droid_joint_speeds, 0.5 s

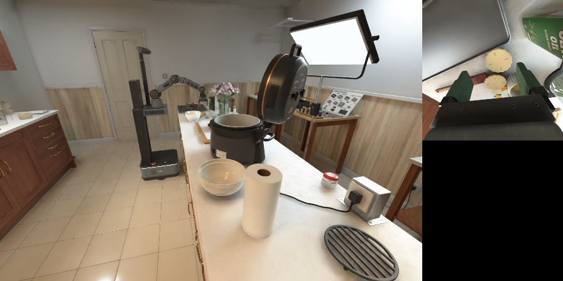R joints 20 51 66 1 61 -96, 615 -203 90, 5 0 -100, 96 -26 5, 84. Torso joints 568. Base. Camera 204 -2320 545, 21 89 -40, 97 -24 -1

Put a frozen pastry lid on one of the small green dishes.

[0.04, 0.21, -0.19, 0.01, -0.02, -0.31, 0.10, 0.000, 0.000, 0.000, 0.000]
